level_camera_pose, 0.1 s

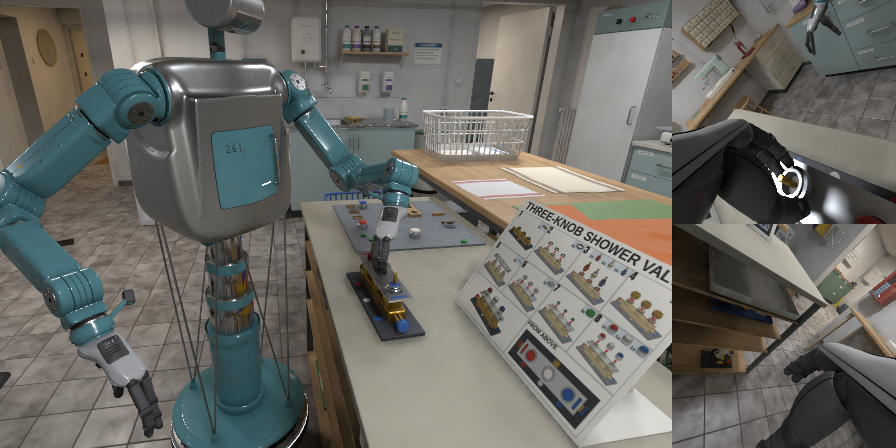R -337 539 526, 0 100 0, 80 0 -60, 96, tips 15 -12 123, 21 106 124, 4 106 125. L 115 429 857, 1 100 0, 28 0 96, 36, tips 15 -19 125, 23 -71 125, 6 -70 125. Base. Camera 1337, 0 36 93, 100 -1 0
R416635381500600500580500440096t500500500i500500500m500500500 L529607464501600500528500596036t500500500i500500500m500500500 B500500500

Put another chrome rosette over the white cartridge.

L529609464501600500528500596021t501493499i500503499m500503499
